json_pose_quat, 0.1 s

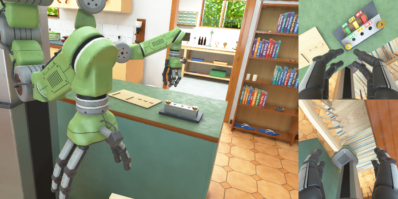R 328 -372 166, 2 0 -100, -62 -79 -1, 126, tips 18 -74 147, 18 74 147, -18 74 147, -18 -74 147. L 451 411 182, 0 0 -100, 62 -79 0, 23, tips 18 20 147, 18 -19 147, -18 -20 147, -18 20 147. Base. Camera 472 -724 474, -11 94 -33, 99 14 8
{"right": {"position": [0.328, -0.372, 0.166], "rotation": [0.001, -0.945, 0.327, -0.011], "gripper": 0.126, "thumb": [0.018, -0.074, 0.147], "index": [0.018, 0.074, 0.147], "middle": [-0.018, 0.074, 0.147], "ring": [-0.018, -0.074, 0.147]}, "left": {"position": [0.451, 0.411, 0.182], "rotation": [0.001, -0.945, -0.327, 0.001], "gripper": 0.023, "thumb": [0.018, 0.020, 0.147], "index": [0.018, -0.019, 0.147], "middle": [-0.018, -0.020, 0.147], "ring": [-0.018, 0.020, 0.147]}, "base": [0.000, 0.000, 0.000]}

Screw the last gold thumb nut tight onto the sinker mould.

{"done": true}
